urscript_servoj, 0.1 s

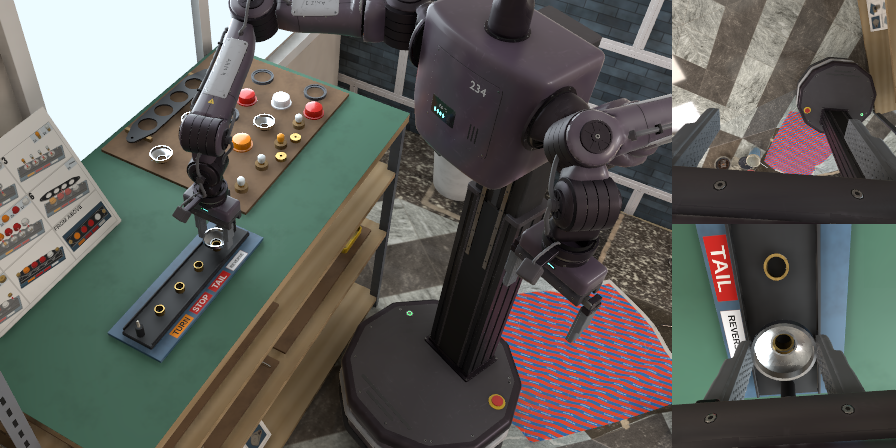R joints 87 46 -109 86 -68 -1 105, 510 -272 57, 0 0 -100, 41 -91 0, 54. L joints 14 139 2 120 -77 50 120, 340 383 409, 0 0 -100, 0 -100 0, 110. Torso joints 825. Base. Camera 990 677 1247, -44 -51 -74, -79 61 5
servoj([1.5158, 0.8052, -1.9041, 1.4939, -1.1938, -0.0123, 1.8369]) # right
rq_move(130) # right
servoj([0.2397, 2.4300, 0.0337, 2.0888, -1.3480, 0.8752, 2.0997]) # left
rq_move(0) # left
set_torso([0.825])
set_base([0.000, 0.000, 0.0000])

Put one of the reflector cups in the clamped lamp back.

servoj([1.5038, 0.7994, -1.9065, 1.4837, -1.1827, -0.0164, 1.8327]) # right
rq_move(144) # right
set_base([0.000, 0.000, 0.0002])
